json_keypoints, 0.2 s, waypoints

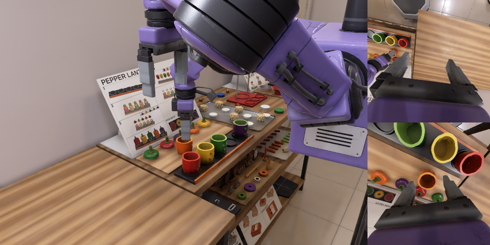R 490 -2 900, -1 0 -100, -46 89 1, 70. L 383 259 1153, 0 0 -100, 13 99 0, 94. Base. Camera 31 760 1341, 48 -77 -42, -86 -52 -2
{"right": {"points": [491.0, -2.7, 1020.2, 511.0, -42.5, 900.0, 469.3, 37.7, 900.5]}, "left": {"points": [383.2, 259.7, 1272.6, 390.5, 315.8, 1152.4, 375.6, 202.8, 1152.8]}, "base": [0.0, 0.0, 0.000]}

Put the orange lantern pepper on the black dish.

{"right": {"points": [500.3, -4.2, 1020.6, 524.6, -42.0, 900.4, 476.5, 34.6, 900.7]}, "left": {"points": [383.2, 259.6, 1272.7, 390.5, 315.7, 1152.5, 375.6, 202.7, 1152.9]}}
